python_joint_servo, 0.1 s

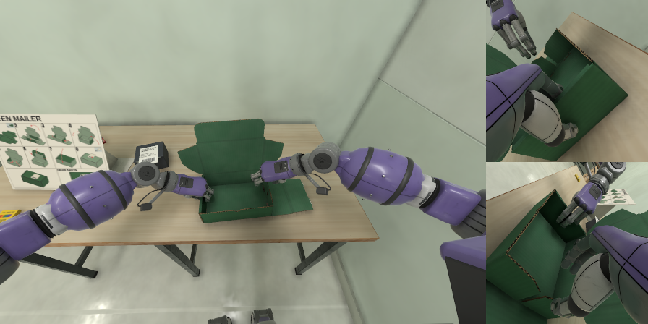R joints 45 59 -57 111 81 -41 -56, 415 -139 105, 38 8 -92, 7 99 11, 46, tips 15 16 124, 23 78 125, 6 77 125, -10 40 66. L joints 55 46 -71 91 102 -45 -79, 419 90 43, 22 -18 -96, 12 98 -16, 5, tips 14 -35 123, 23 -55 124, 6 -54 124, -10 -44 55. Torso joints 536. Base. Camera 85 -10 572, 68 -9 -73, -14 -99 0
right.servo_j([0.791, 1.023, -0.990, 1.939, 1.412, -0.714, -0.974])
right.gripper.move(0.046)
right.move_thumb(0.015, 0.016, 0.124)
right.move_index(0.023, 0.078, 0.125)
right.move_middle(0.006, 0.077, 0.125)
right.move_ring(-0.010, 0.040, 0.066)
left.servo_j([0.958, 0.804, -1.239, 1.588, 1.784, -0.784, -1.384])
left.gripper.move(0.005)
left.move_thumb(0.014, -0.035, 0.123)
left.move_index(0.023, -0.055, 0.124)
left.move_middle(0.006, -0.054, 0.124)
left.move_ring(-0.010, -0.044, 0.055)
torso.move(0.536)
base.move(0.000, 0.000, 0.000)

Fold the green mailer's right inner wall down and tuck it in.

right.servo_j([0.756, 1.097, -0.905, 1.837, 1.781, -0.756, -1.222])
right.move_ring(-0.010, 0.041, 0.065)
left.servo_j([0.948, 0.782, -1.238, 1.544, 1.805, -0.794, -1.409])
left.gripper.move(0.000)
left.move_thumb(0.017, -0.052, 0.118)
left.move_index(0.022, -0.052, 0.122)
left.move_middle(0.006, -0.049, 0.121)
left.move_ring(-0.010, -0.043, 0.056)
